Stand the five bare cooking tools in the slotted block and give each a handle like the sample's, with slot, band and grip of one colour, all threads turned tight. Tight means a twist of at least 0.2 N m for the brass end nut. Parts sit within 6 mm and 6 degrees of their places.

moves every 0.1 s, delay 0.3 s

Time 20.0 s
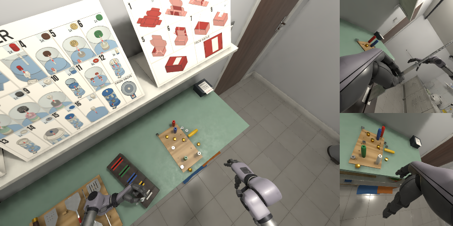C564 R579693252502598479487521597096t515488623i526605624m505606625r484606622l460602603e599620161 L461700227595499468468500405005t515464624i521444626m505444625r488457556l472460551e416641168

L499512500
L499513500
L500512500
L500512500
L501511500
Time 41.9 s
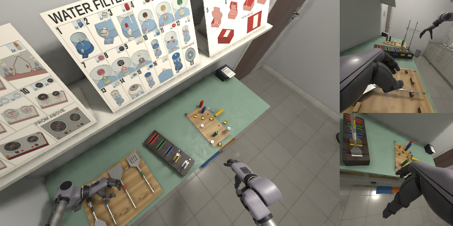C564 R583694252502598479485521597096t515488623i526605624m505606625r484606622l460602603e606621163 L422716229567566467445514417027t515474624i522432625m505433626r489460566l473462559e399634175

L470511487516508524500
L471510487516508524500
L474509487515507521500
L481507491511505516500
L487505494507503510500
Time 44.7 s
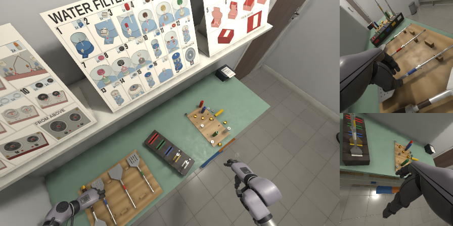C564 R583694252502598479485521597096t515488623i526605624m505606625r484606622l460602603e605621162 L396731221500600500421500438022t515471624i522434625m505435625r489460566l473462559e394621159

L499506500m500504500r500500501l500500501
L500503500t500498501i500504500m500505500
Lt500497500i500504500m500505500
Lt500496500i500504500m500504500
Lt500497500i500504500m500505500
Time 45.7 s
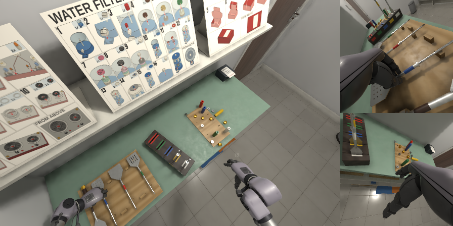C564 R583694252502598479485521597096t515488623i526605624m505606625r484606622l460602603e605621163 L397738221500600499421500438008t515467625i521444626m505444625r489460566l473462559e400628162

Lt503478492i499509496m500511495l500500497
L500499500r500500497
L500494500t502480493r500500497l500500498
L500486500l500500498
L503475503499500499500r500500497l500500498
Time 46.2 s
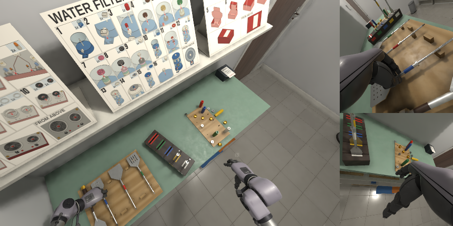C564 R583694252502598479485521597096t515488623i526605624m505606625r484606622l460602603e605621163 L397738221500600500421500439005t515464624i521444625m505445625r489460563l473462557e400628162

L509466508497499497500
L522463517493498492500r500499497l500499498
L534463526489498488500
L541465532487498487500
L543464534486498486500r500499499l500499498
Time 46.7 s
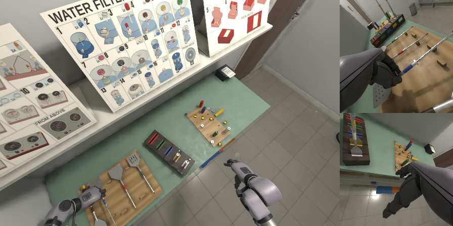C564 R583694252502598479485521597096t515488623i526605624m505606625r484606622l460602603e606621163 L400726223503600496422500438004t515464624i521444625m505445625r489460559l473462554e394621158

L543464534485497485500
L542465533485497485500
L543466533486497485500r500499499l500499499
L544466534486497485500
L544466533486498486500
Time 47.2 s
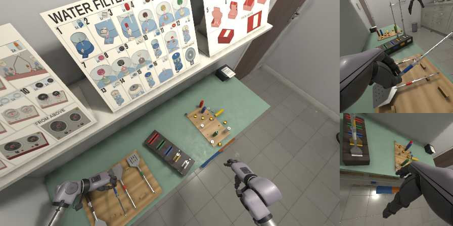C564 R583694252502598479485521597096t515488623i526605624m505606625r484606622l460602603e605621162 L422707239528592473425503434004t515464624i521444625m505445625r488458557l472461551e395626165

L544466533485498485500
L544466533485497485500
L543466533486497486500
L542467531487498486500
L540469529487498487500
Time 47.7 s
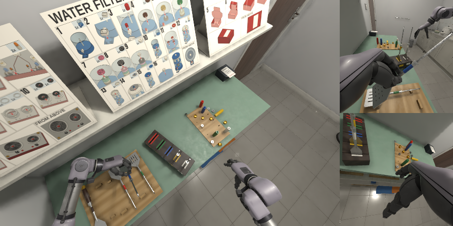C564 R583694252502598479485521597096t515488623i526605624m505606625r484606622l460602603e605621162 L446688256552571453429505429004t515464624i521444625m505445625r488457556l472460551e408641181

L530477522490498490500
L519486514494498494500
L508494506497499497500m500512494
hold
L500500500
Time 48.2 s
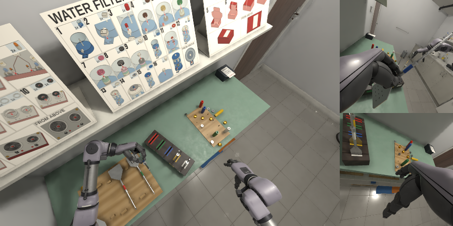C564 R583694253502598479485521597096t515488623i526605624m505606625r484606622l460602603e605621162 L466672270567547442433504426004t515464624i521444625m505445625r488457556l472460551e425650199

hold
hold
R500504500e500504500 L500503500e500503500
R500510500e500510500 L500509500e500510500
R500516500e501517500 L500516500e500517500
R500522500e499522500 L500522500e500521500
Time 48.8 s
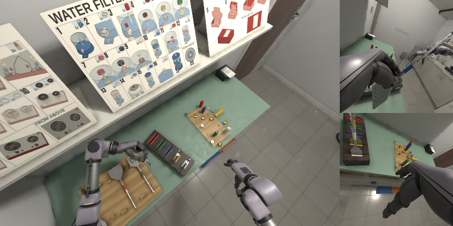C564 R583694252502598479485521597096t515488623i526605624m505606625r484606622l460602603e605621163 L467671270568545442433504426004t515464624i521444625m505445625r488457556l472460551e427650201

R500527500e495525499 L500527500e501522501
R500526500e495525500 L500526500e501521501
R500523500e498523500 L500523500e500521500
R500521500e500522500 L500521500e499521500
R500521500e500522500 L499521500e499521500
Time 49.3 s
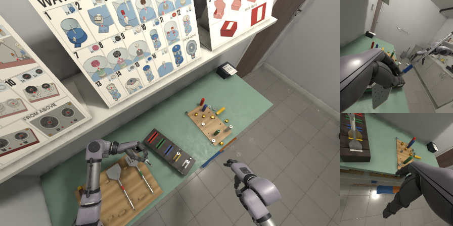C564 R584699253502598479486521597096t515488623i526605624m505606625r484606622l460602603e605624163 L468676272567545442433504426004t515464624i521444625m505445625r488457556l472460551e428653202

R500521500e500521500 L499521500e499521500
R500520500e500521500 L500520500e500521500
R500519500e501520500 L500520500e500521500
R500520500e501520500 L500520500e500521500
R500520500e500521500 L500520500e500521500
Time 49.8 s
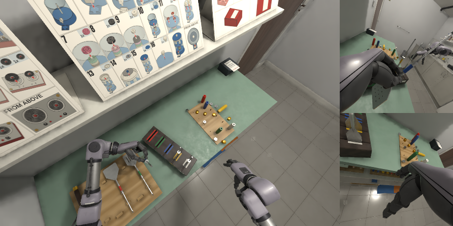C564 R583694253502598479486521597096t515488623i526605624m505606625r484606622l460602603e603619163 L467671272567545441433504426004t515464624i521444625m505445625r488457556l472460551e427647203

R500521500e500521500 L500520500e500521500
R500518501e503519501 L500517500e499521500
R500512500e506515501 L500512500e498518500
R500504500
R500501500 L500501500
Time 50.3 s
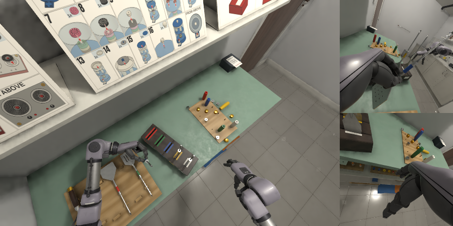C564 R582698251502598479486521597096t515488623i526605624m505606625r484606622l460602603e602624161 L466676270567545441433504426004t515464624i521444625m505445625r488457556l472460551e426652201

hold
hold
hold
L504494504498499498500
L509487508496498496500
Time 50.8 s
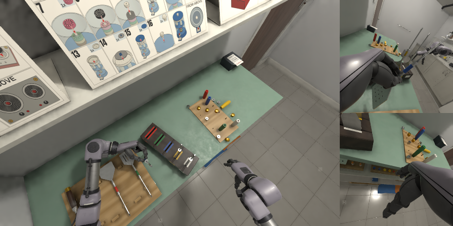C564 R581696252502598479487521597096t515488623i526605624m505606625r484606622l460602603e603624161 L466674271567545441432504427004t515464624i521444625m505445625r488457556l472460551e424652202

L517477515494498493500t503481493i499508497m500512493
L524472521492497490500
L532475526489497488500
L537483527487497487500
L542496527487498487500
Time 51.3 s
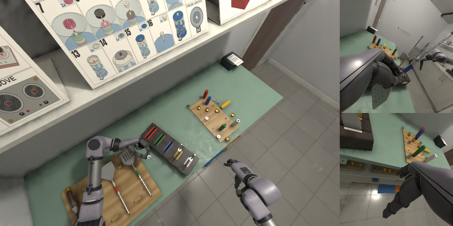C564 R581696252502598479487521597096t515488623i526605624m505606625r484606622l460602603e603624161 L471667276571536440434504425004t516464624i521444625m505446625r488457556l472460551e427653205

L541507525488499488500
L533512519490500491500
L523511513493500494500t501480492
L511507506
L503503502
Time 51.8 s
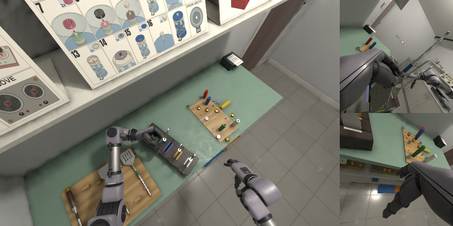C564 R582696252502598479487521597096t515488623i526605624m505606625r484606622l460602603e602624161 L492662289578505437437501422004t516464624i521444625m505446624r488457556l472460551e444653218

L500501500500499500500
hold
hold
Lt500481493
hold
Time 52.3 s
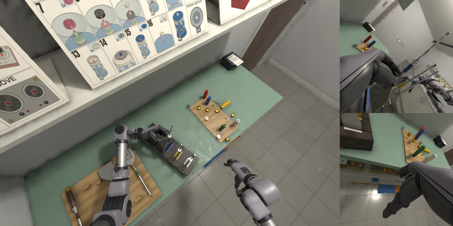C564 R581696252502598479487521597096t515488623i526605624m505606625r484606622l460602603e603624161 L496664291578499438438500422004t516464624i521444625m505446624r488457556l472460551e449652223

hold
L500501500501501499500
L500502501502502498500
L500505501504503497500
L500507501506504496500
